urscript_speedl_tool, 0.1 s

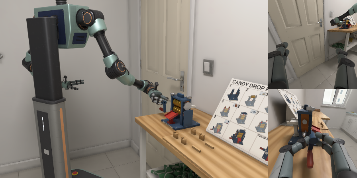R 171 395 1314, 36 17 -92, -91 -14 -38, 11, tips 0 -14 143, 12 15 145, -12 14 145. L -467 408 1889, 99 2 -10, -10 19 -98, 126, tips 0 75 145, 12 -74 147, -12 -74 147. Base. Camera 1339, 0 23 97, 100 2 0

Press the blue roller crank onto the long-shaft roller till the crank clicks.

speedl(in_tool([-0.028, -0.090, 0.041, -0.03, -0.03, -0.04]), a=5) # right
rq_move(255) # right
set_thumb([0.000, 0.000, 0.000]) # right
set_index([0.000, 0.000, 0.000]) # right
set_middle([0.000, 0.000, 0.000]) # right
speedl(in_tool([0.000, 0.000, 0.000, 0.00, 0.00, 0.00]), a=5) # left
rq_move(0) # left
set_thumb([0.000, 0.000, 0.000]) # left
set_index([0.000, 0.000, 0.000]) # left
set_middle([0.000, 0.000, 0.000]) # left
set_base([0.000, 0.000, 0.00])
